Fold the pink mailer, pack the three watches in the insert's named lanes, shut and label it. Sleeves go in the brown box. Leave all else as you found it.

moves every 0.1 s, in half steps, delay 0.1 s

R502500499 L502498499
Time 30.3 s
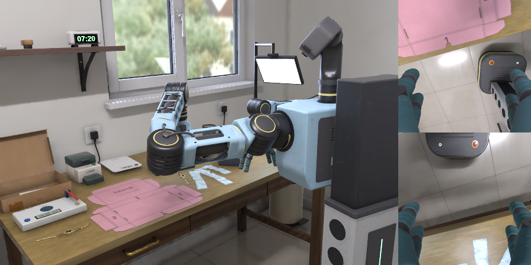C514 R554612576500600500410500457112t519434631i519566631m481566631r481434631e623566609 L482591537500600500590500543112t519566631i519434631m481434631r481566631e479562465

R502494499 L504494499
R502482499e500484500 L504482499e500482500
R504466499e500466500 L504464499e500466500
R504448499e500450500 L502446499e499450503
R504436499e498444501 L502436499e499444503
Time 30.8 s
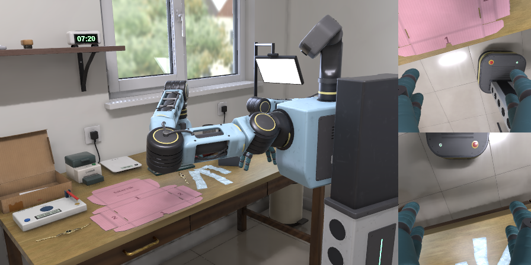C514 R554610576500600500410500457112t519434631i519566631m481566631r481434631e623564609 L482588537500600500590500543112t519566631i519434631m481434631r481566631e479560466

R502436499e497444499 L502438499e499444503
R502440499e497444499 L502440499e499444503
R502446499e500446500 L502444499e500444500
R502444499e500444500 L504442499e500442500
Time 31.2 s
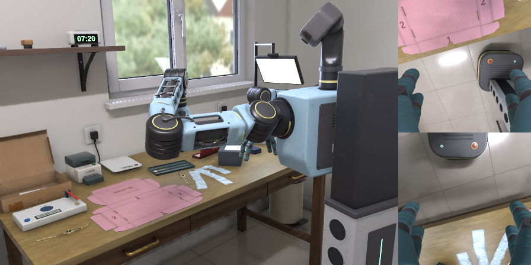C514 R554600576500600500410500457112t519434631i519566631m481566631r481434631e623555609 L482578537500600500590500543112t519566631i519434631m481434631r481566631e479551466

R502442499e500442500 L504442499e500442500
R504442499e500444500 L504442499e500442500
R504452499e500448500 L502452499e501446497
R504470499e500464500 L502468499e501460497
